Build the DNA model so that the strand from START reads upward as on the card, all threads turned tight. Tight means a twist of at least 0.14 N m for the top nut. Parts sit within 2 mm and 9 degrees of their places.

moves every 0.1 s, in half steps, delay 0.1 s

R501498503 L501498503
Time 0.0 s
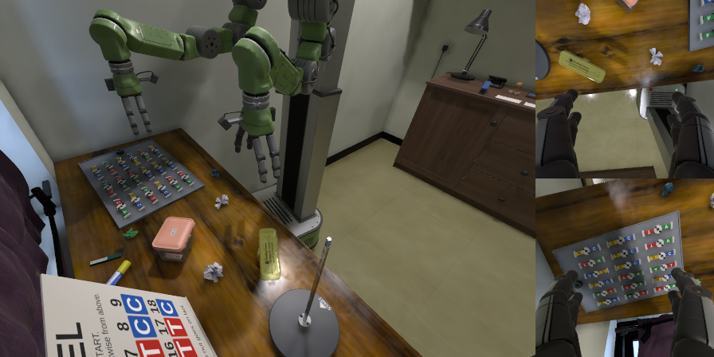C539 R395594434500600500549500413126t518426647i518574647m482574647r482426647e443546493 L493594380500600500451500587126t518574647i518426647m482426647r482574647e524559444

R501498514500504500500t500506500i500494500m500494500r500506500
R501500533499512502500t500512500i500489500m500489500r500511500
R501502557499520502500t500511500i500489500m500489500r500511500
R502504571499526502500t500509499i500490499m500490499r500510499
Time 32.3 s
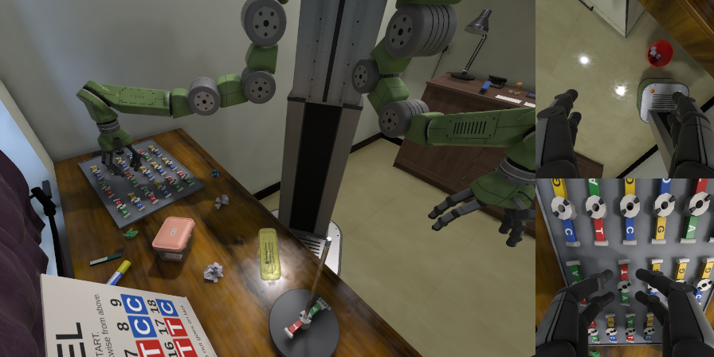C539 R377635422504600496572500570030t518477647i518523647m482523647r482477646e451574438 L617608338500600500404500528126t518574647i518426647m482426647r482574647e595574406

hold
hold
R502506501
R503514499
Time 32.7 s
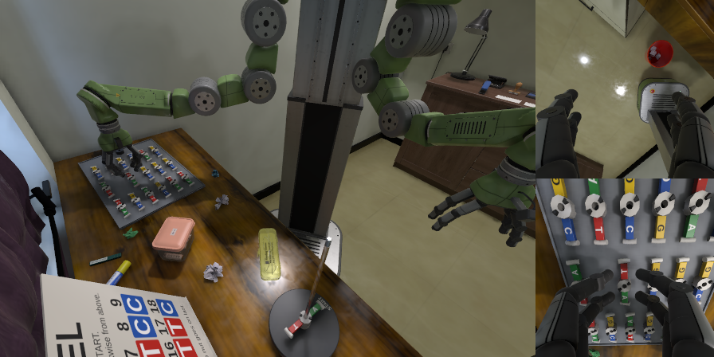C539 R378635422504600496572500570030t518477647i518523647m482523647r482477646e451574438 L617608338500600500404500528126t518574647i518426647m482426647r482574647e595574406

R503522499
R502528501
R502524501
R502516501
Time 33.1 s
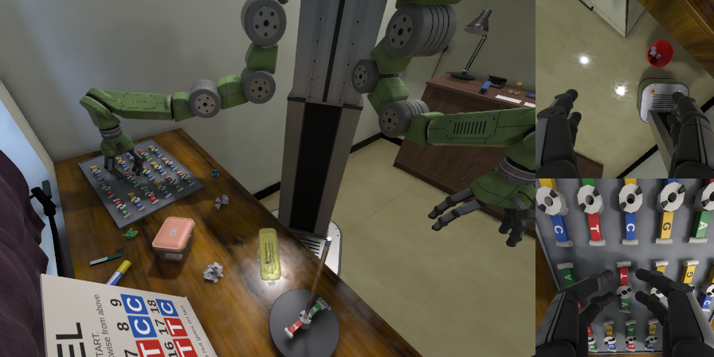C539 R378640421504600496572500570030t518477647i518523647m482523647r482477646e451576438 L617608338500600500404500528126t518574647i518426647m482426647r482574647e595574406

R502508501
hold
hold
hold
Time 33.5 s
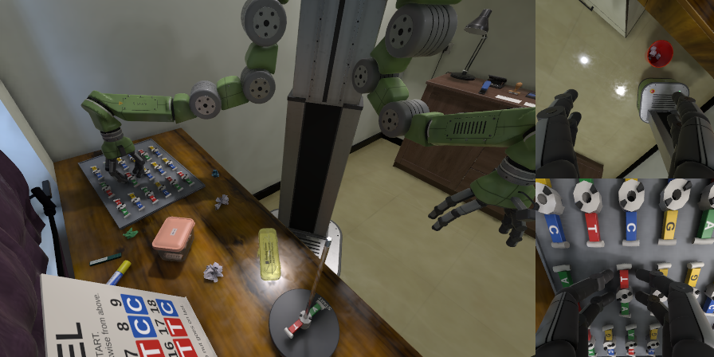C539 R378642421503600496572500569030t518477647i518523646m482523647r482477646e451577438 L617608338500600500404500528126t518574647i518426647m482426647r482574647e595574406

R501500503t500503500i500498500m500497500r500502500
R501502503t500505500i500495500m500495500r500504500
R501502503t500505500m500495500r500504500
R501502503t500505500i500496500m500495500r500504500
Rt500505500i500496500m500499500r500501500
Rt500505500i500496500r500499500
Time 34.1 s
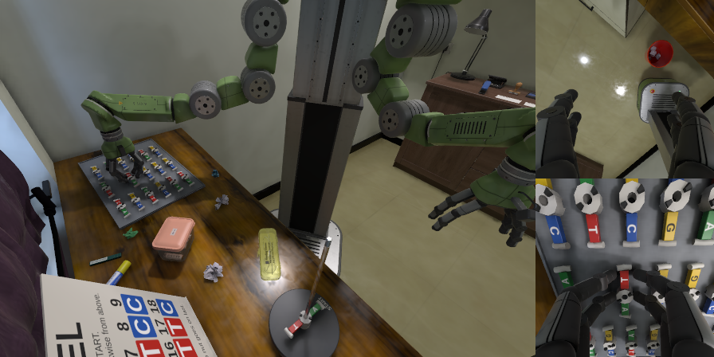C539 R377642422503600496572500570020t518482647i518519646m482519647r482480647e451577438 L617608338500600500404500528126t518574647i518426647m482426647r482574647e595574406

Rt500505500i500496500
Rt500505500i500496500
Rt500505500i500496500r500501500
Rt500500499i500495500r500501500
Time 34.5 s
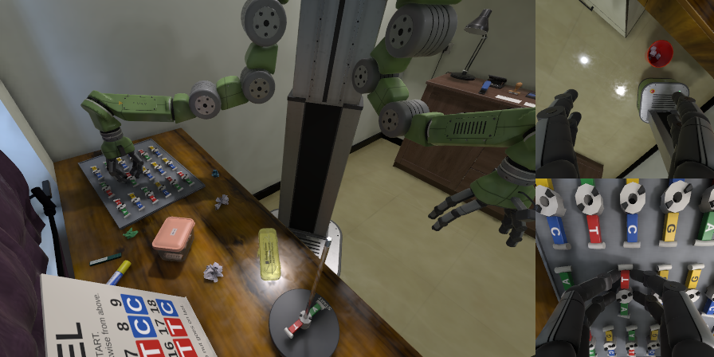C539 R377642422503600496572500570011t518488647i518515646m482519647r482479647e451577438 L617608338500600500404500528126t518574647i518426647m482426647r482574647e595574406

R503498502t500505498i500493498m500492498r500507498
R503492502t500515493i500480491m500478491r500521492
R502478501t500524487i500470482m500467482r500533483
R503464499t500525486i500466479m500465480r500535481
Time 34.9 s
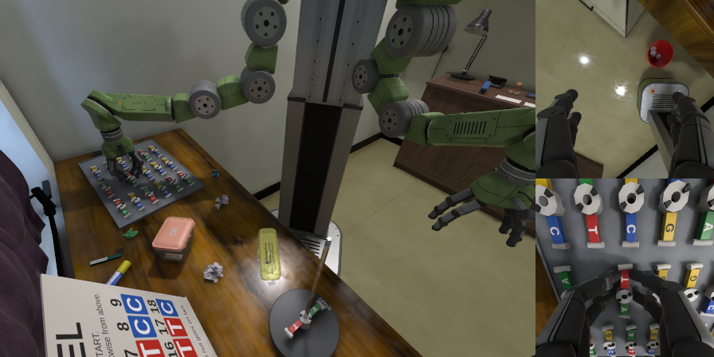C539 R378642422503600496572500570008t518488646i518513647m482518647r482480646e451577438 L617608338500600500404500528126t518574647i518426647m482426647r482574647e595574406

R510456487
R521456473500502500500
R530454457500506500500
R537452445500508500500
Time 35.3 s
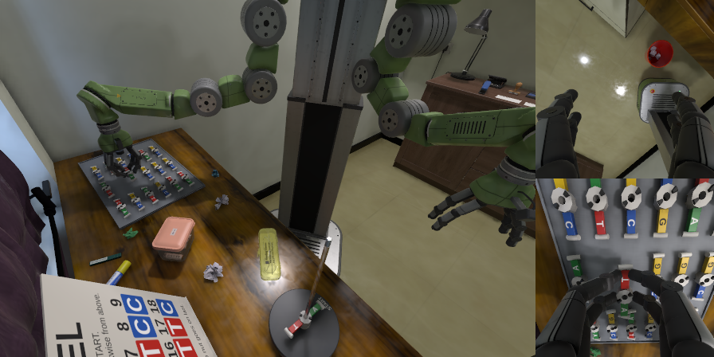C539 R379634419503600496572500569005t518490646i518512646m482516646r482482646e453574437 L617608338500600500404500528126t518574647i518426647m482426647r482574647e595574406

R545450433503508499500
R551450426503510499500
R557450417500512500500
R563450410500514500500
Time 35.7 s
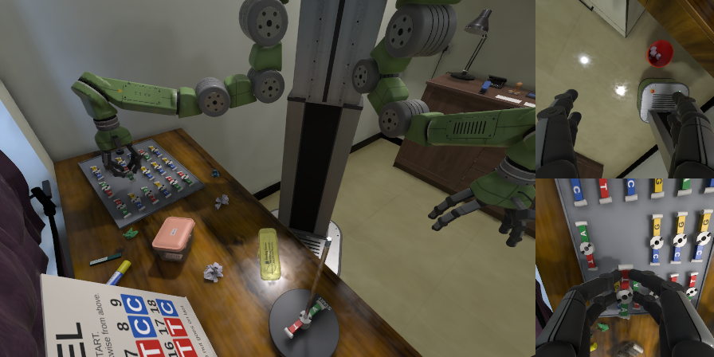C539 R388623405502600497577500564005t518490646i518512646m482516646r482482646e459572433 L617608338500600500404500528126t518574647i518426647m482426647r482574647e595574406

R569448404501514498500
R571448400501516498500
R572448399500518500500
R574448400500518500500
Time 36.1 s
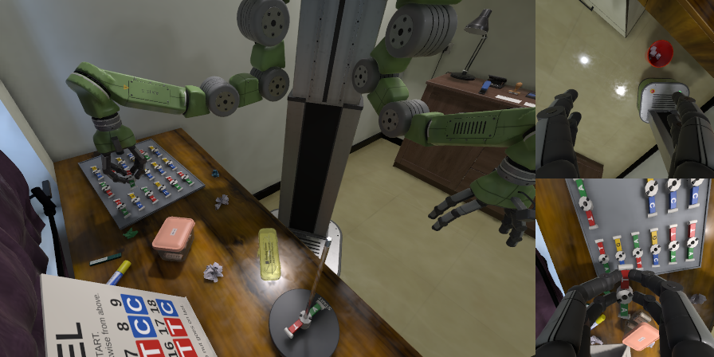C539 R402613385501600498583500556005t518490646i518512646m482516646r482482646e465569426 L617608338500600500404500528126t518574647i518426647m482426647r482574647e595574406

R578448400501518498500
R580448401501518498500
R582448402498520499500
R583450405498520499500
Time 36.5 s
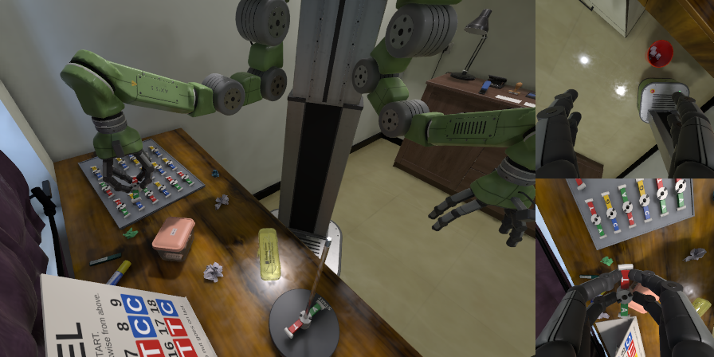C539 R417603367501600499589500545005t518490646i518512646m482516646r482482646e469564418 L617608338500600500404500528126t518574647i518426647m482426647r482574647e595574406

R584450406498520499500
R587448410498522499500
R589448414498522499500
R593448416497520498500
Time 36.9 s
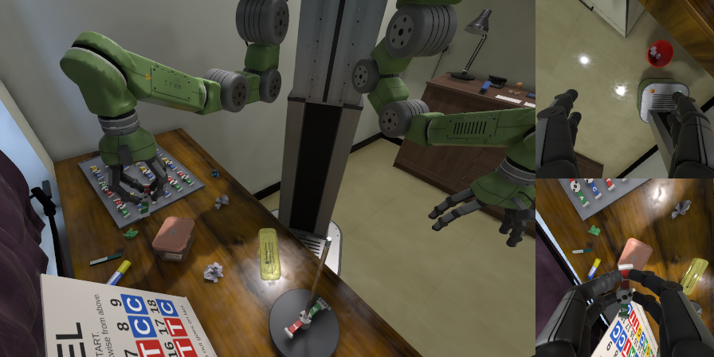C539 R437591344500600498596500529005t518490646i518512646m482516646r482482646e473558407 L617608338500600500404500528126t518574647i518426647m482426647r482574647e595574406

R593446418497520498500
R596446422497522498500
R600446427496522500500i500467479r500533483
R601446432496520500500
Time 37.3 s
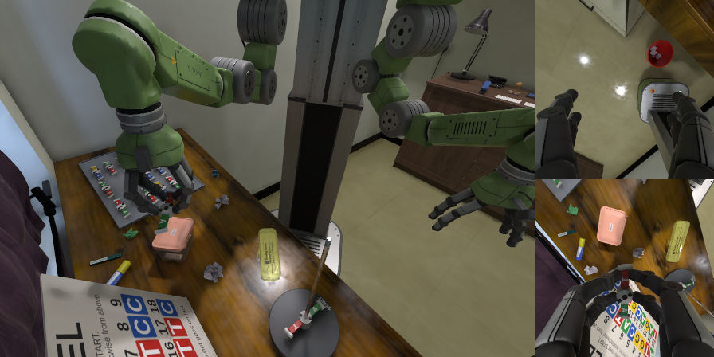C539 R457581326500600498599500514005t518490646i518512646m482516646r482482646e479548395 L617608338500600500404500528126t518574647i518426647m482426647r482574647e595574406

R603446438496520500500
R603446445497520498500e543450456 Le501502498
R602452454497520498500
R600458462498518499500
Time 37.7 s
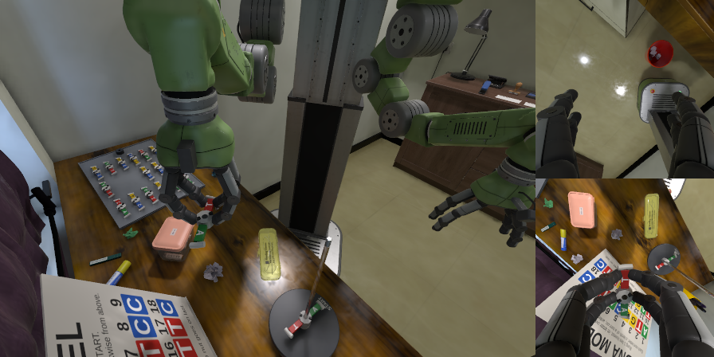C539 R479569312500600496600500499005t518490646i518512646m482516646r482482646e488537385 L617608338500600500404500528126t518574647i518426647m482426647r482574647e595574406

R599468471498518499500
R594474479497516501500
R588486490498514499500
R582496495498514499500
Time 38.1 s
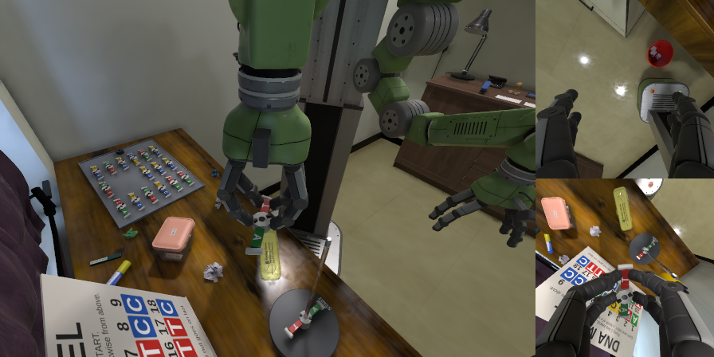C539 R500562305499600496599501485005t518490646i518512646m482516646r482482646e498531378 L617609338500600500404500528126t518574647i518426647m482426647r482574647e595574406

R574504500498512499500
R565508504498510499500
R551510505498508499500
R537510504498506499500
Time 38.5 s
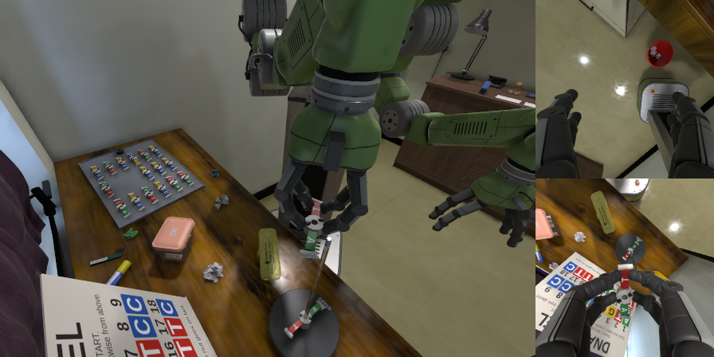C539 R517563304498600496597500476005t518490646i518512646m482516646r482482646e507531377 L618609338500600500404500528126t518574647i518426647m482426647r482574647e595574406

R520510505498504499500
R507508504
R498504503
hold
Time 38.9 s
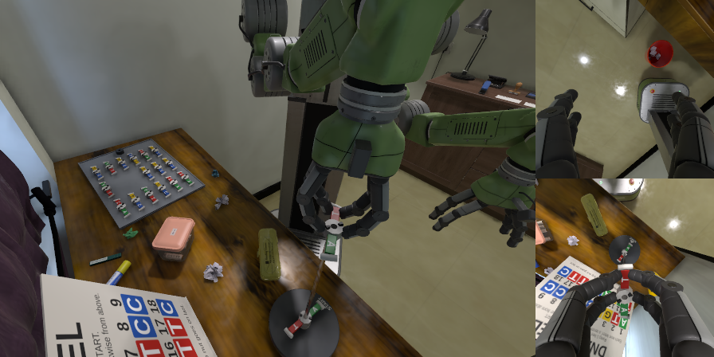C539 R523565304498600495596500473005t518490646i518512646m482516646r482482646e509534377 L618609338500600500404500528126t518574647i518426647m482426647r482574647e595574406

hold
hold
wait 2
R495498504
hold
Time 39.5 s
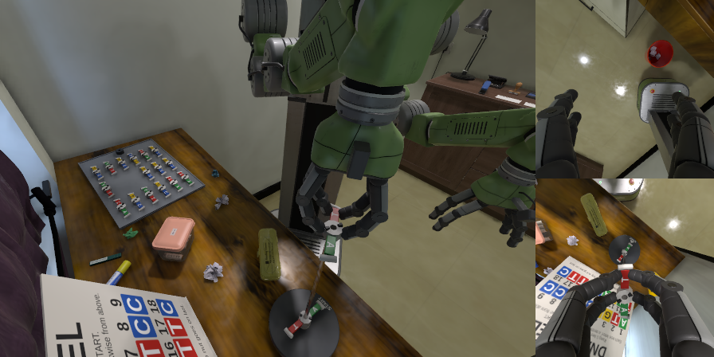C539 R522565304499600495596500473005t518490646i518512646m482516646r482482646e509534377 L617609338500600500404500528126t518574647i518426647m482426647r482574647e595574406

hold
hold
R500502504500498500500
R500506504500496500500
R500510504
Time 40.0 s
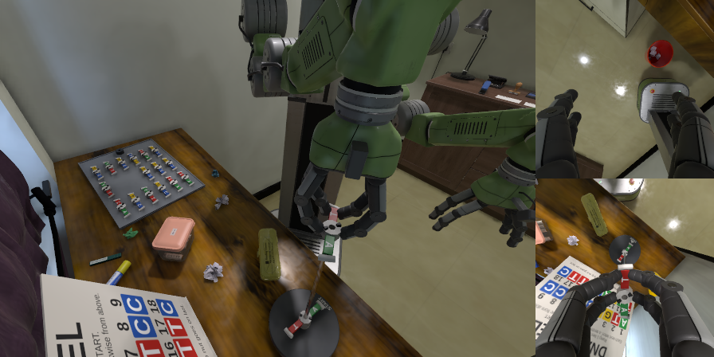C539 R522566305499600495596500474005t518490646i518512646m482516646r482482646e509535377 L617609338500600500404500528126t518574647i518426647m482426647r482574647e595574406

R498512503
R498514503
R498514503
R498508503
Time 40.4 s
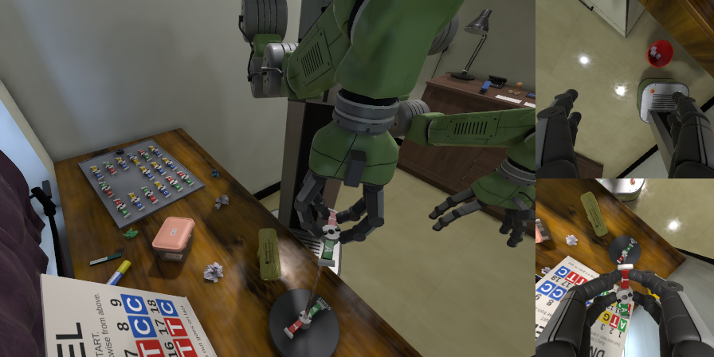C539 R522569305499600495597500475005t518490646i518512646m482516646r482482646e509537377 L617609338500600500404500528126t518574647i518426647m482426647r482574647e595574406

hold
hold
Rt500506496i500486493
Rt500485501i500508500m500478490r500521491
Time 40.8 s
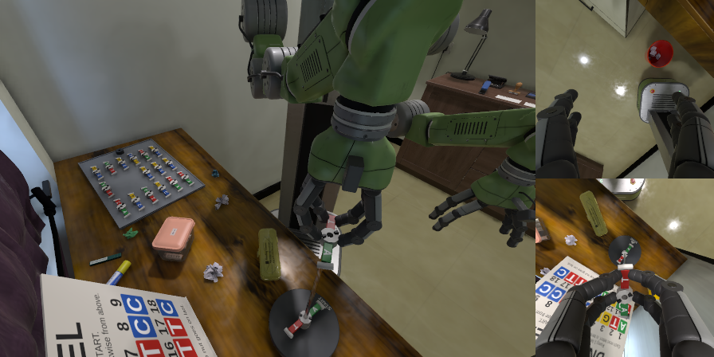C539 R522570305499600495597500475005t518490646i518512646m482516646r482482646e509538377 L617609338500600500404500528126t518574647i518426647m482426647r482574647e595574406

Rt500477504i500514504
Rt500477504i500514504
Rt500477502i500515503
Rt500480499i500515502
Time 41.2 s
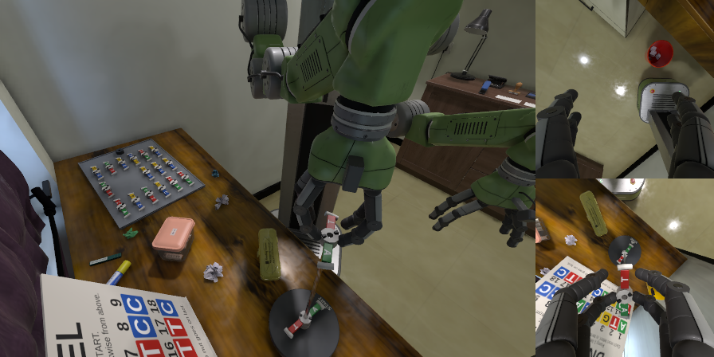C539 R522570305499600495597500475042t518466650i518524649m482517646r482482646e509538377 L617609338500600500404500528126t518574647i518426647m482426647r482574647e595574406

Rt500482497i500515501m500485494r500515494
Rt500488497i500515500
Ri500515499
hold
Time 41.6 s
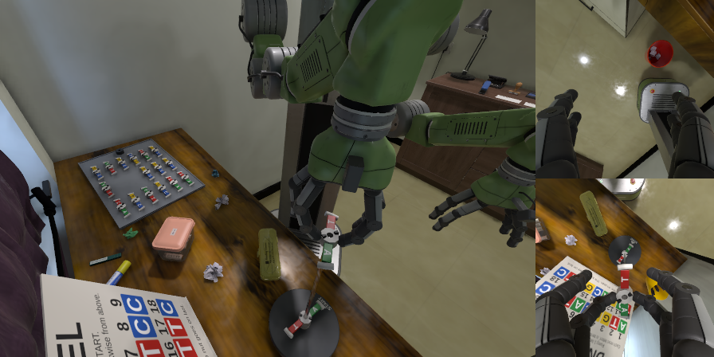C539 R522570305499600495597500475080t518445647i518542650m482517646r482482646e509538377 L617609338500600500404500528126t518574647i518426647m482426647r482574647e595574406

hold
hold
R498510503497500501500
R500522504495500501500
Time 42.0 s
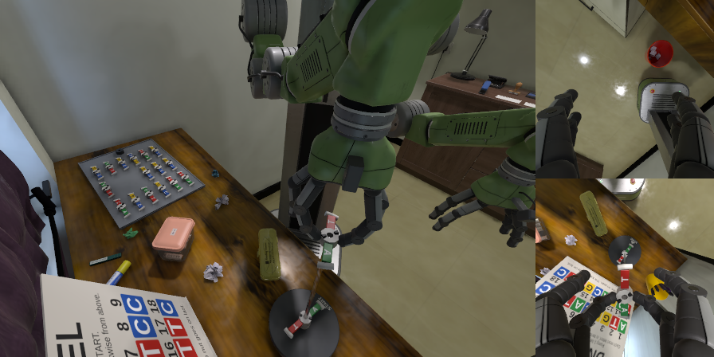C539 R522570305499600495597500475090t518444646i518550649m482517646r482482646e509538377 L617609338500600500404500528126t518574647i518426647m482426647r482574647e595574406

R499540506489500503500e501548522
R499556506481500505500
R499576506473500507500
R500590507469500509500
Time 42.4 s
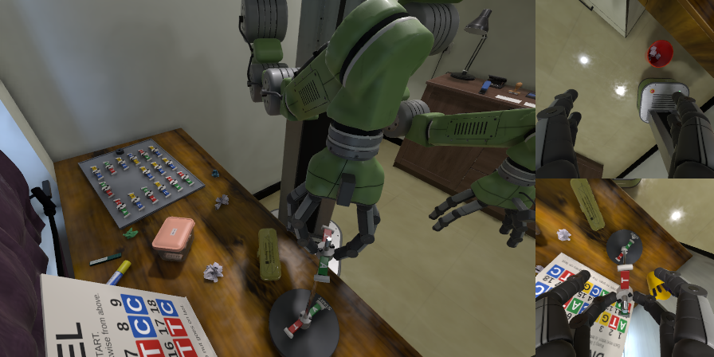C539 R522580305496599484597500475090t518444646i518550649m482517646r482482646e509549382 L618609338500600500404500528126t518574647i518426647m482426647r482574647e595574406

R500598507466500510500e500616566
R499600506467500508500
R500598504485500502500
R498594503504500498500
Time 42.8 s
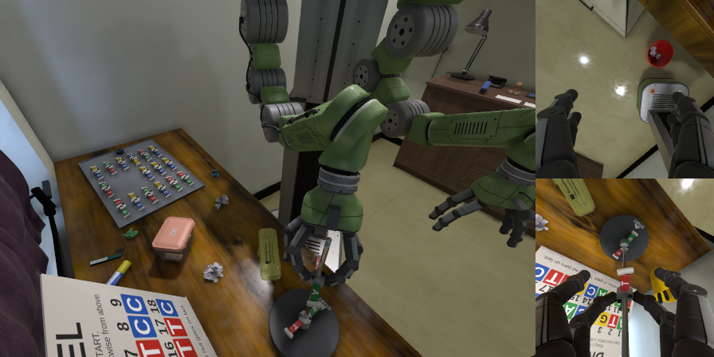C539 R522601305490592463597500475090t518444646i518550649m482517646r482482646e510574394 L618608338500600500404500528126t518574647i518426647m482426647r482574647e595574406

R499594502
R499594502
R498586503
R498574503500500500500
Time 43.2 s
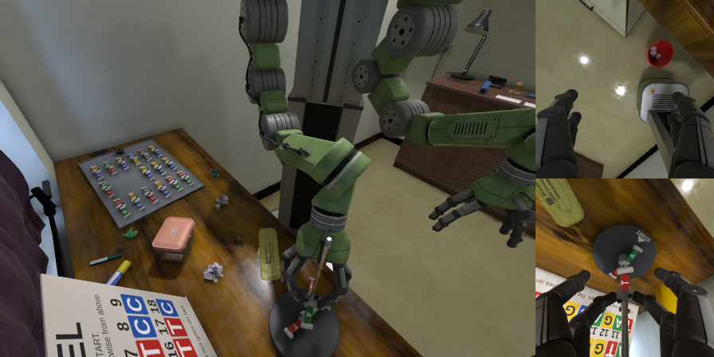C539 R522618305491594466597500475090t518444646i518550649m482517646r482482646e508582398 L617609338500600500404500528126t518574647i518426647m482426647r482574647e595574406

R498558503
R498546503
R498530503
R498518503
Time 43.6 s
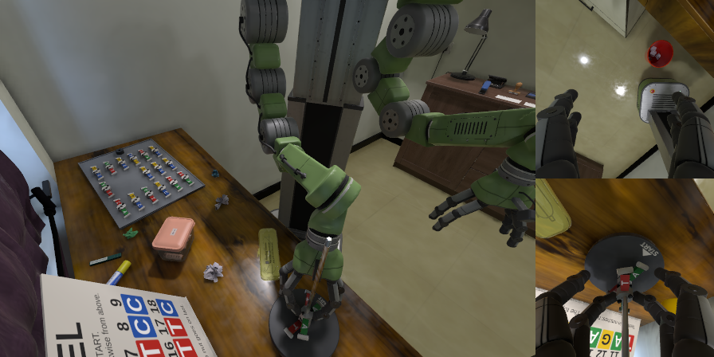C539 R522633305491594466597500475090t518444646i518550649m482517646r482482646e508586400 L617609338500600500404500528126t518574647i518426647m482426647r482574647e595574406

hold
hold
R499500502
hold
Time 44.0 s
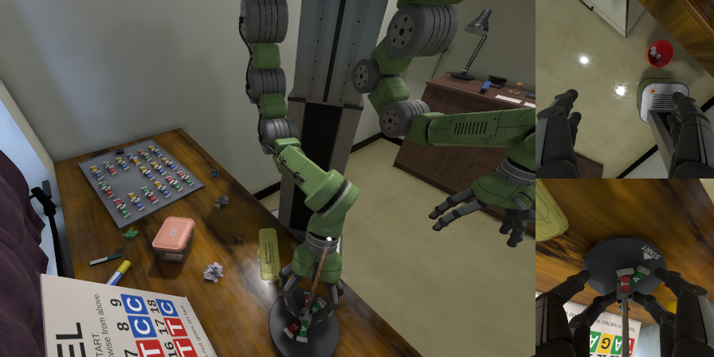C539 R522634305491594466597500475090t518444646i518550649m482517646r482482646e508587400 L617608338500600500404500528126t518574647i518426647m482426647r482574647e595574406

hold
Rt500498500i500512497m500506500r500493500
Ri500514497m500507499r500493499
Rm500507499r500493499
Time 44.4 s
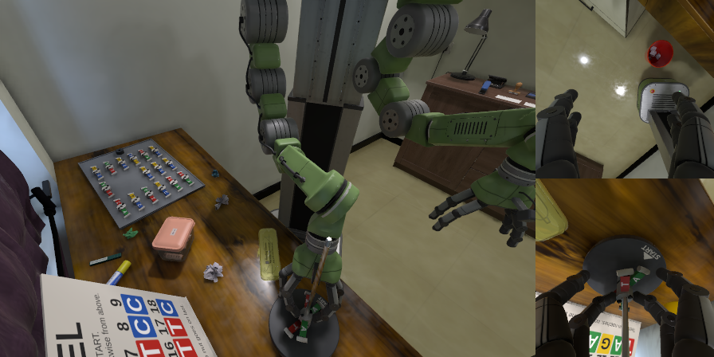C539 R522634305491594466597500475096t518443646i518556648m482519646r482480645e508587400 L617609338500600500404500528126t518574647i518426647m482426647r482574647e595574406

Rm500509500r500492500
Ri500502500m500504501r500497501
hold
Rm500499501r500501501
hold
Rr500501501
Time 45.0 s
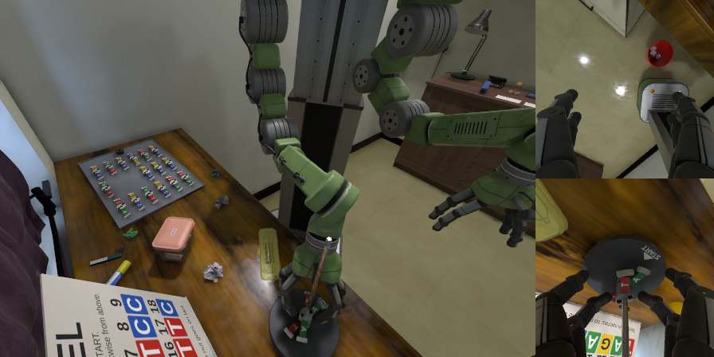C539 R522634305491594466597500475106t518442646i518564647m482526647r482473646e508587400 L617609338500600500404500528126t518574647i518426647m482426647r482574647e595574406

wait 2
R498484503503500499500t500513500i500495500m500497500r500504500
R500470504t500518500i500489500
R501458510504500498500t500517500i500488500
R500454519505500499500t500512500i500488500
